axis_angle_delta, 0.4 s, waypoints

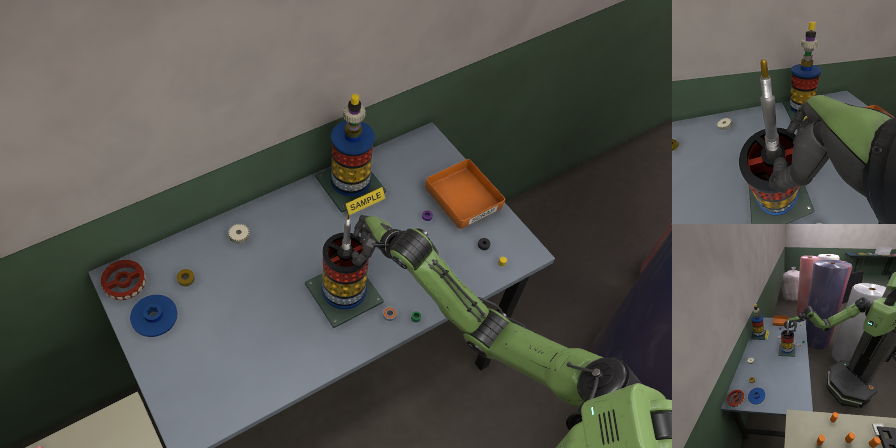R 667 -353 218, 49 21 -84, 39 -92 0, 27, tips 16 18 107, 16 76 107, 6 44 74, -10 40 66. Base. Camera 324 502 1590, 24 -53 -81, -90 -44 2

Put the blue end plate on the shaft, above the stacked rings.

position: -2.9 -1.6 6.1; rotation: -0.27 -0.36 -0.89 3.9; gripper: 3.7; thumb: -0.1 -0.7 0.6; index: -0.1 0.7 0.7; middle: 0.0 0.0 -0.1; ring: 0.0 0.0 0.0
